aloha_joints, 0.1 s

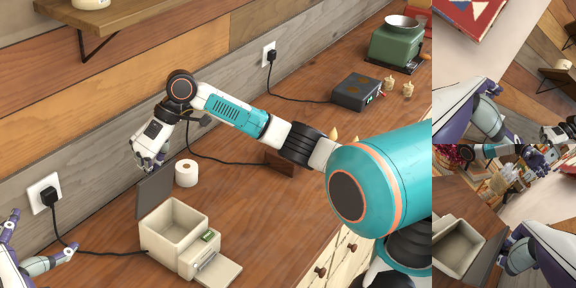R joints 79 18 -48 63 80 -90 -54, 640 -51 227, 16 -8 -98, 2 100 -8, 0, tips 16 38 121, 16 60 122, 7 32 74, -8 28 68, -17 30 59. L joints 31 27 25 106 83 -68 37, 551 301 362, 32 -94 -13, -91 -27 -31, 93, tips 15 10 122, 21 -103 119, 4 -105 123, -13 -106 119, -28 -102 98. Torso joints 440. Camera -4 581 964, 47 -65 -59, -80 -60 3
[0.543, 0.477, 0.433, 1.844, 1.444, -1.183, 0.641, 1.00, 0.015, 0.010, 0.122, 0.021, -0.103, 0.119, 0.004, -0.105, 0.123, -0.013, -0.106, 0.119, -0.028, -0.102, 0.098, 1.386, 0.306, -0.833, 1.098, 1.404, -1.569, -0.949, 0.00, 0.016, 0.038, 0.121, 0.016, 0.060, 0.122, 0.007, 0.032, 0.074, -0.008, 0.028, 0.068, -0.017, 0.030, 0.059, 0.440]

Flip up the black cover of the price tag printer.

[0.543, 0.477, 0.434, 1.843, 1.446, -1.184, 0.640, 1.00, 0.015, 0.010, 0.122, 0.021, -0.103, 0.119, 0.004, -0.105, 0.123, -0.013, -0.106, 0.119, -0.028, -0.101, 0.098, 1.448, 0.228, -0.835, 0.872, 1.420, -1.589, -1.052, 0.00, 0.016, 0.038, 0.121, 0.016, 0.060, 0.122, 0.007, 0.032, 0.076, -0.008, 0.028, 0.068, -0.016, 0.031, 0.060, 0.440]
